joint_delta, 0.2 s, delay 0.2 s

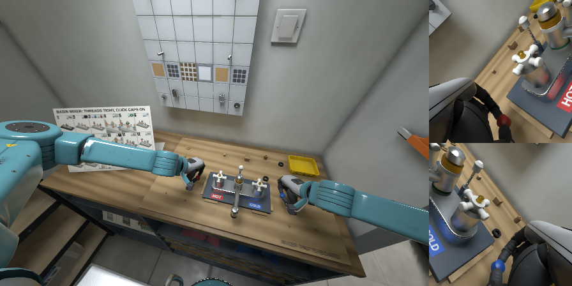R joints 74 51 -95 118 31 -58 67, 466 -167 62, 0 0 -100, 95 30 0, 5, tips 19 32 107, 18 60 109, 6 45 63. L joints 86 51 -110 119 31 -53 75, 465 176 61, 0 -1 -100, -96 29 0, 5, tips 19 -32 106, 19 -60 109, 6 -45 62. Torso joints 315. Base. Camera 146 20 577, 72 18 -67, 24 -97 0

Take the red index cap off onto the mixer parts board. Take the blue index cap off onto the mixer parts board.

R432483495442424537534495t499506497i502491495m500500500 L420481503442419520541495t501494497i501508495m500501501
